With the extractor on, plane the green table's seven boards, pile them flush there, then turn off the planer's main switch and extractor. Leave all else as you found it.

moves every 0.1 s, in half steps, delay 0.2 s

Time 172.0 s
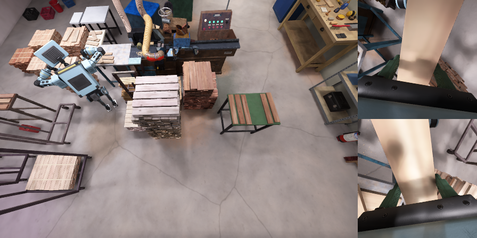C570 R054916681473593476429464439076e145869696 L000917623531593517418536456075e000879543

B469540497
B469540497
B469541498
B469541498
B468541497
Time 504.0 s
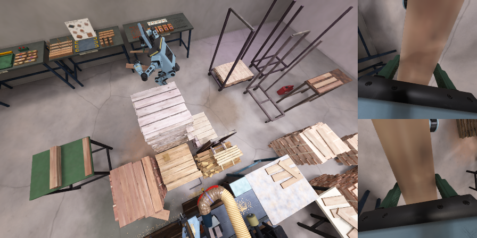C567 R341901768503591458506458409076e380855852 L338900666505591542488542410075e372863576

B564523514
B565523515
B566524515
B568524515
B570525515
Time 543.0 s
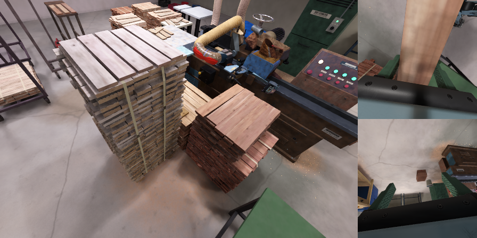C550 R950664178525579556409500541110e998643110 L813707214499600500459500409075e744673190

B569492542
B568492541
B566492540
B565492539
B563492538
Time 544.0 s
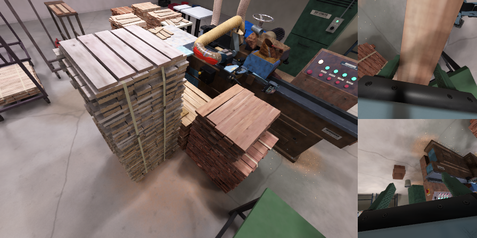C550 R950664266507579561401500512110e999643214 L808707261500600500488500401075e749673217

B548494529
B546494527
B542495525
B539495524
B536495522
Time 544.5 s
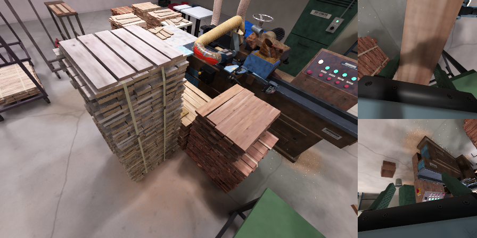C550 R943664299500579561400500501110e999643253 L803707277500600500499500400075e749673227

B533495520
B529496518
B526496516
B523497513
B519497511
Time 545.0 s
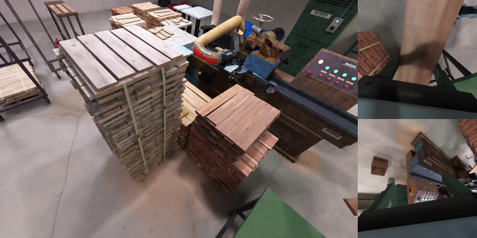C550 R936664320496579561400500493110e999643279 L798707288500600500507500400075e748673234

B516498510
B512498508
B509499505
B505499503
hold
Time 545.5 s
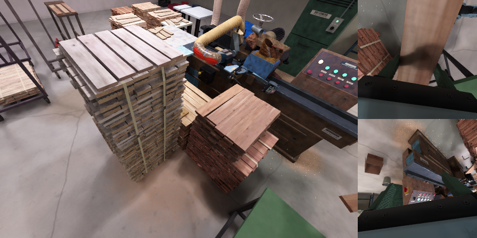C550 R932664331493579561401500489110e999643290 L795707294500600500511500401075e748673237

hold
hold
hold
hold
hold
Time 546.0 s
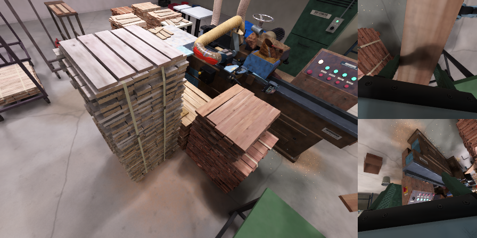C550 R932664331493579561401500489110e999643291 L795707294500600500511500401075e748673237

hold
hold
hold
hold
B503502497
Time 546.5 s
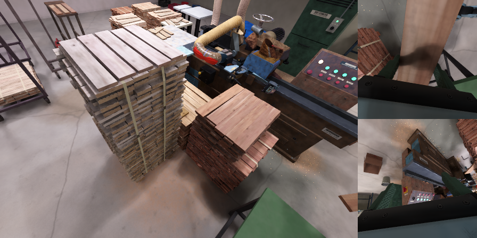C550 R932664332493579561401500489110e999643291 L795707294500600500511500401075e748673237

B507505494
B511508490
B514511487
B518514483
B522516480
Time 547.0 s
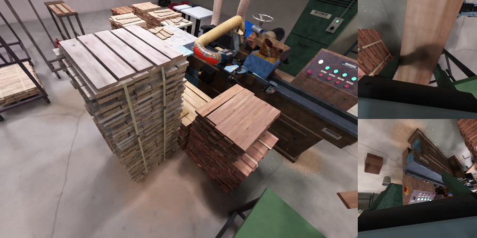C550 R931664334494579561400500491110e999643292 L794707299500600500509500400075e745673245

B527519477
B530521474
B533523471
B536525468
B539528466
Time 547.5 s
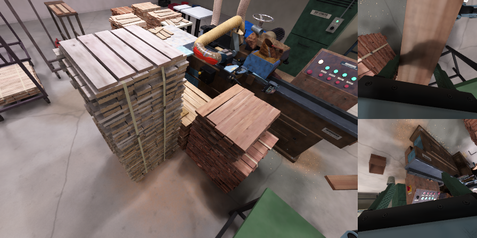C550 R931664343500579562400500500110e999643295 L791707320500600500500500400075e737673272

B542530463
B544531461
B547532458
B549533457
B550535456
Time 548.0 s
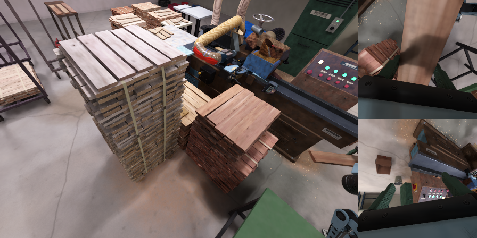C550 R931664358508579561401500513110e996643301 L790707354500600500487500401075e730673315

B552536455
B553536454
B555537452
B555537452
B554537452
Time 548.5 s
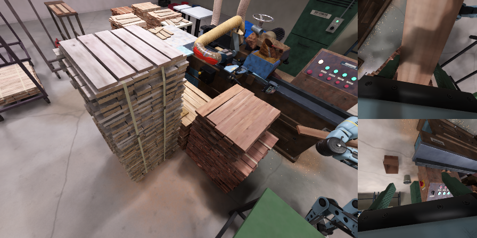C550 R935664376518579559405500530110e989643309 L795707397500600500470500405075e729673369

B555538452
B555538452
B554537453
B553536453
B552535454
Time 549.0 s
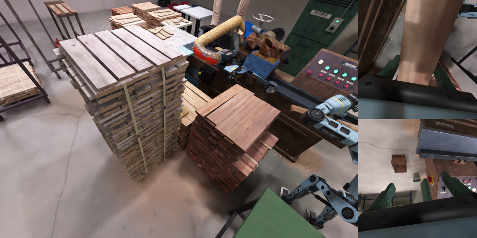C550 R942664395529579555412500547110e983643319 L808707440500600500453500412075e739673425

B550534456
B548533458
B546532460
B544531461
B541529463
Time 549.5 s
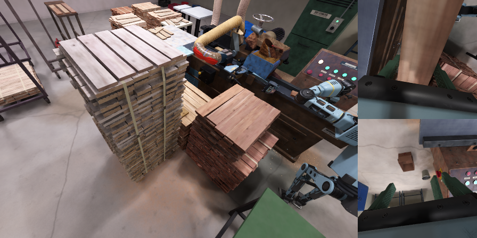C550 R952664410537579549420500561110e980643328 L827707477500600500439500421075e756673473

B538527466
B535525469
B531522472
B528520475
B525518478
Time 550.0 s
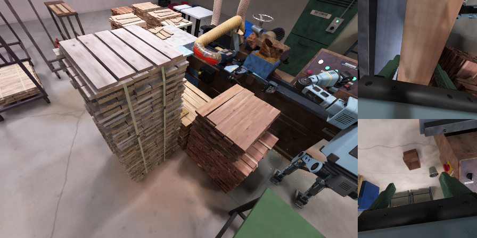C550 R961664421543579544429500571110e978643336 L846707504499600500429500429075e774673507

B521515481
B517512484
B514510488
B510507492
B506504495
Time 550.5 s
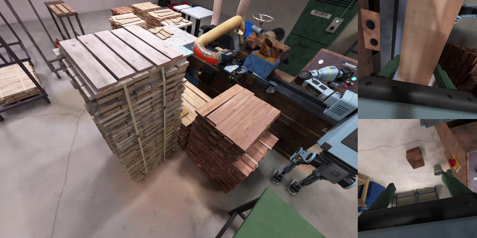C550 R967664426546579540435500576110e978643340 L859707517500600500424500435075e786673525

hold
hold
hold
hold
hold
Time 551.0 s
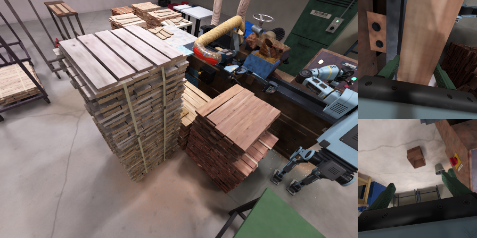C550 R968664427547579540435500576110e978643340 L861707519500600500424500436075e787673527

hold
hold
hold
hold
L490522514
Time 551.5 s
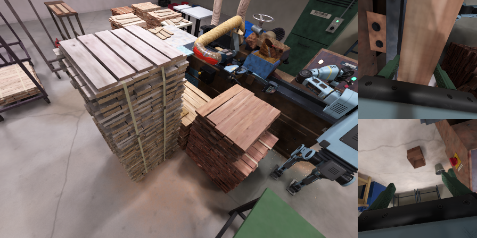C550 R968664427547579540435500576110e978643340 L861707519500600500424500436075e787673527

L480546531
L470568547499498498500
L467578553
L463582555
L468576551500498500500
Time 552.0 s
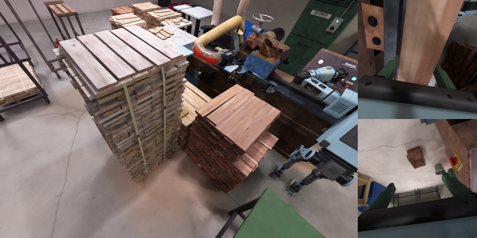C550 R968664427547579540435500576110e978643340 L856719527500600499424500435075e779676522

L477564537
L486548521
L494538510
L498534505
L500534500
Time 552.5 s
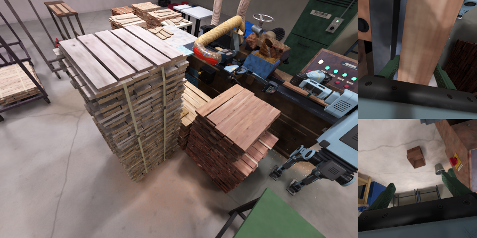C550 R968664427547579540435500576110e978643340 L850736537500600499424500435075e775677520

L500534500
L500534500
L500532500
L502532499
L500530500
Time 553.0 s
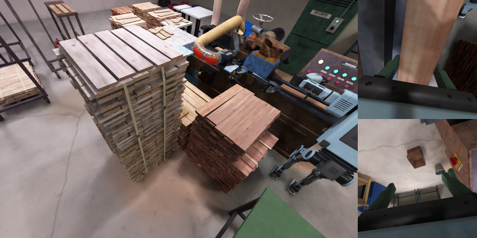C550 R968664427547579540435500576110e978643340 L850746537500600499424500435075e776678520

L500518500
L499506498500500500510
hold
L500500500
hold
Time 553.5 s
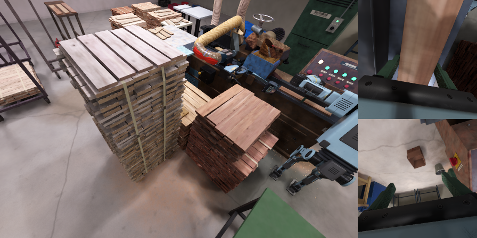C550 R968664427547579540435500576110e978643340 L850752537500600500424500435085e776679521

L500498500
L500482491
L498466483
L496462479
L499466480
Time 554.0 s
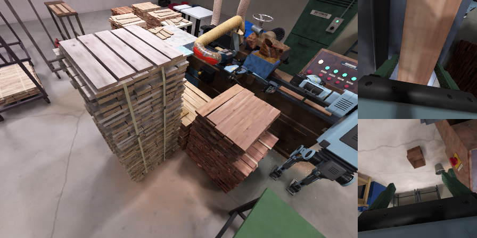C550 R968664427547579540435500576110e978643340 L850749536500600500424500435085e775678520

L499480489
hold
L500498500
L500500500500500500460
L500500500500500500460
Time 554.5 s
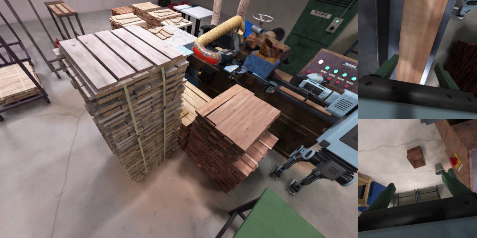C550 R968664427547579540435500576110e978643340 L849743533500600499424500435085e774677519

L500500500500500500460
L500500500500500500460
L500500500500500500469
hold
hold
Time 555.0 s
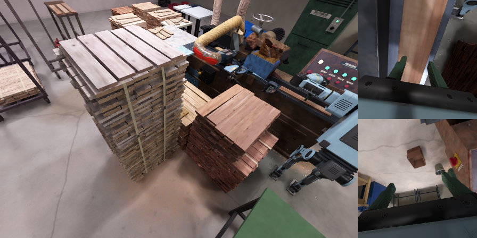C550 R968664427547579540435500576110e978643340 L849743533500600499424500435035e774677519

hold
hold
hold
hold
hold
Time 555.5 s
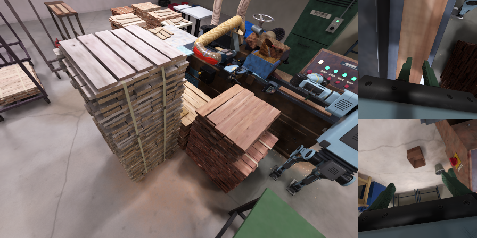C550 R968664427547579540435500576110e978643340 L849743533500600499424500435026e774677519

L500510500
L500522500
L499526498
L499524498
L500516500
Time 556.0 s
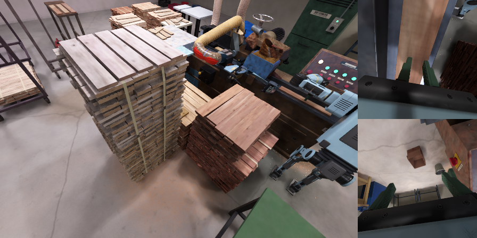C550 R968664427547579540435500576110e978643340 L849746533500600499424500435026e774678520

L500512504500500500500
L502510521500500500500
L502510542
L500510552
L498510553
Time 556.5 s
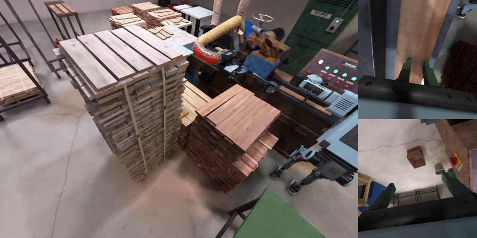C550 R968664427547579540435500576110e978643340 L849747535500600500424500435026e775678520

L493510556
L483510558
L474510563
L466510565
L459510564
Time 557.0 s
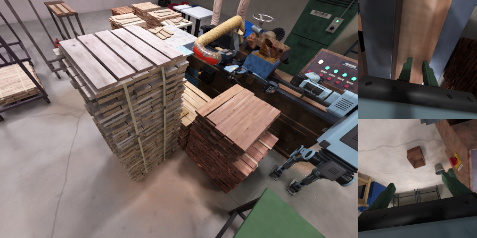C550 R968664426547579540435500576110e978643340 L846747549500600500424499435024e776679521

L456510563
L457510565
L459510564
L463510558
L470510550
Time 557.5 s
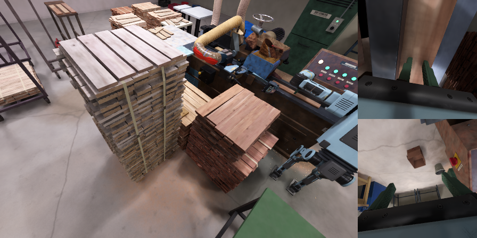C550 R968664426547579540435500576110e978643340 L835747564500600500424499435024e774678520

L481510533
hold
hold
hold
hold
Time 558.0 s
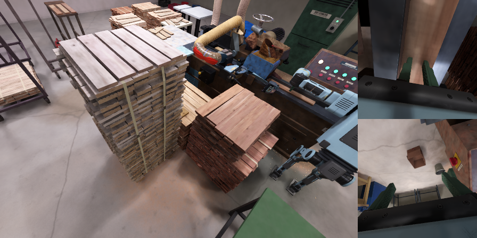C550 R968664426547579540435500576110e978643340 L829747571500600500424500435024e775678520

L504510507
L502510508
L491510521
L475510538
L462510549
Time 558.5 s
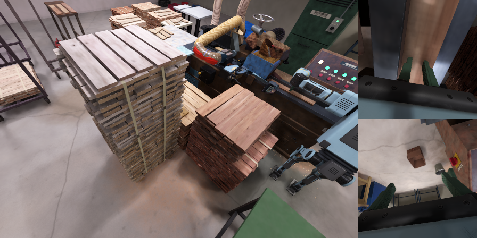C550 R968664426547579540435500576110e978643340 L829747572500600500424500435025e775678520

L459510551
L460510553499500498500
L458510554
L454510554
L455510553
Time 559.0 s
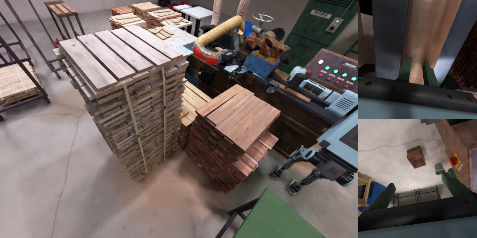C550 R969664427547579540435500576110e978643340 L819747585500600500424500435026e778680522

L467488540
L487458518499500498540
L507430492502498499540
L531424464502500499540
L547432444500500500540
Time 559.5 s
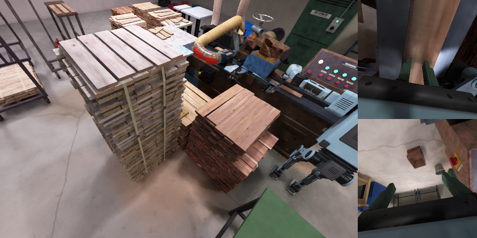C550 R968664427547579540435500576110e978643340 L810742594500600500424500435033e780680523

L560446433498500501540
L566454427498500501540
L565456425500500500527
L567454425
L567454425497500499500
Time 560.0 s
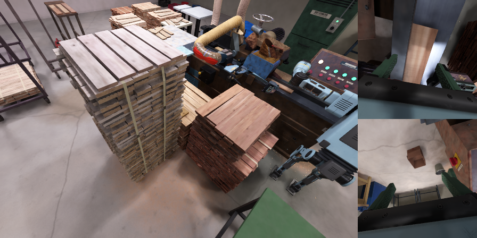C550 R968664427547579540435500576110e978643340 L825726578500600501424500435105e774676519

L567454425
L565454425
L567454425
L567456425e533500521
L568456426e542496523
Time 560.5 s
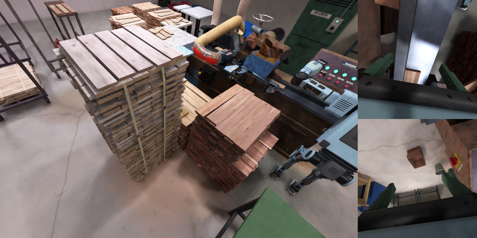C550 R968664427547579540435500576110e978643340 L843713558500600500424500434110e778676522

L566456427500502500500e548494527
L566456427
L565454425
L565454425
L564456428e573474523
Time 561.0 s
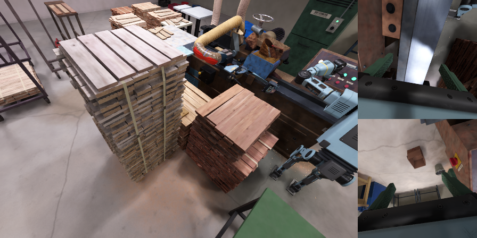C550 R968664427547579540435500576110e978643340 L861701538500600501424501435110e792675529

L556462439e558462515
Re499498498 L543470453e545462508
L525484471e529476503
L508496489498500501500e507492501
hold
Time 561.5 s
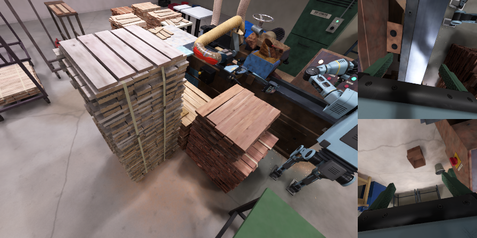C550 R968664427547579540435500576110e978643340 L875691522500600501424501435110e806667532

hold
hold
L500500500
hold
hold
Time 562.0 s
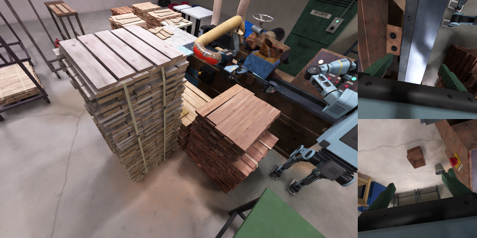C550 R968664427547579540435500576110e978643340 L876691521500600500424500435110e806667532

hold
B499499499
B495497493
B488494482
B479490470
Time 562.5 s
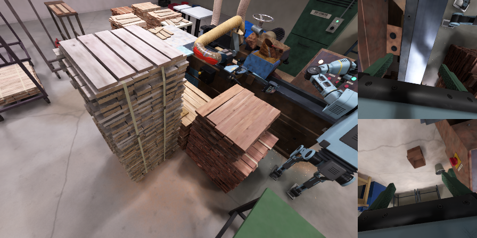C550 R968664426547579540436500577110e977643338 L876691521500600500424500435110e807667531

B470486459
B462482448
B456480439
B452478432
B448477427
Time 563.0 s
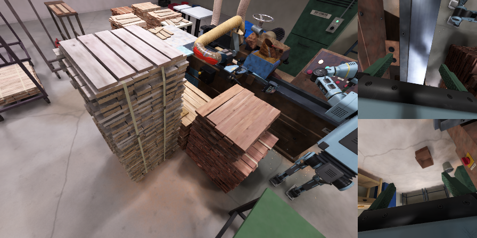C550 R965664394552579532447500585110e959643301 L887691501500600500415500447110e822667520

B445476424
B445475423
B445475423
B446476425
B449478429
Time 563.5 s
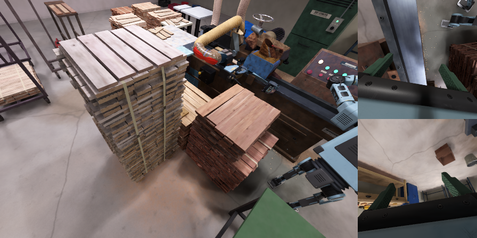C550 R946664333559579517473500596110e913643246 L901690457500600500404500472110e844667493

B455480436
L502502504 B460482443
B467485453
B475488464
B484491476
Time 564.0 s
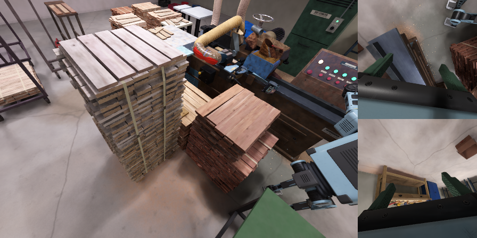C550 R916664287562579502497500600110e866643212 L902690418500600500400500497110e855667469

B492496488
hold
hold
hold
hold
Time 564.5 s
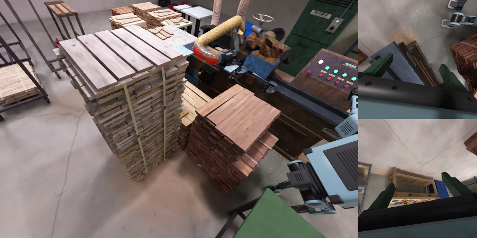C550 R907664277562579498503500600110e856643206 L901690409500600500400500503110e857667464

hold
hold
hold
hold
hold
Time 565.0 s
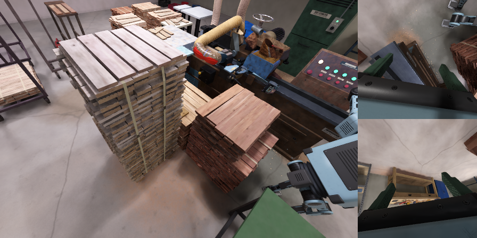C550 R907664277561579498503500600110e856643206 L901690409500600500400500503110e857667464

hold
hold
hold
B503499497
B507498494
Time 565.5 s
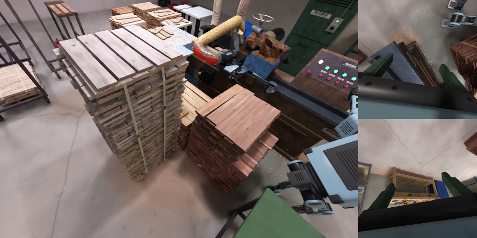C550 R907664277561579498503500600110e856643206 L901690409500600500400500503110e857667464

B510496490
B513495487
B517494483
B521492480
B524490476
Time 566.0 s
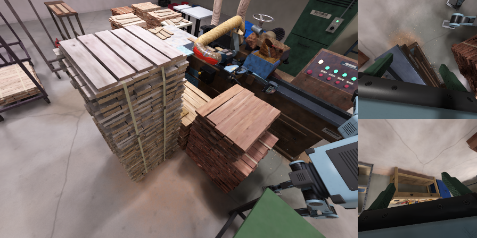C550 R910664271561579496507500600110e857643201 L909690403500600500400500506110e868667459

B527489473
B530488470
B533487467
B535486464
B539484460
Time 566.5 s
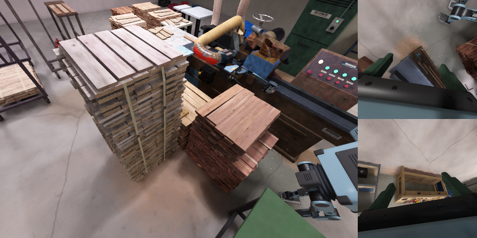C550 R917664253561579490516500599110e857643188 L929690385500600500401500516110e896667443

B542483457
B545481454
B547480452
B549479450
B552479448
